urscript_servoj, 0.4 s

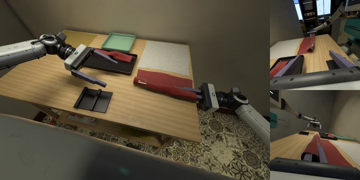R joints 31 42 -43 75 145 -72 79, 465 -100 19, -1 100 0, 100 1 0, 16. L joints 68 72 -81 91 -28 67 -93, 442 216 81, 1 -91 -41, -100 -1 0, 128. Torso joints 314. Base. Head 14 54. Camera 141 18 423, 56 14 -81, 25 -97 0
servoj([0.5335, 0.7283, -0.7509, 1.3031, 2.5257, -1.2583, 1.3761]) # right
rq_move(224) # right
servoj([1.1928, 1.2608, -1.4159, 1.5960, -0.4960, 1.1723, -1.6233]) # left
rq_move(0) # left
set_torso([0.314])
set_base([0.000, 0.000, 0.0000])
set_head([0.2510, 0.9483])

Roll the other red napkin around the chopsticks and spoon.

servoj([0.5225, 0.7336, -0.7459, 1.3163, 2.5294, -1.2400, 1.3764]) # right
rq_move(235) # right
set_base([0.000, 0.000, 0.0001])
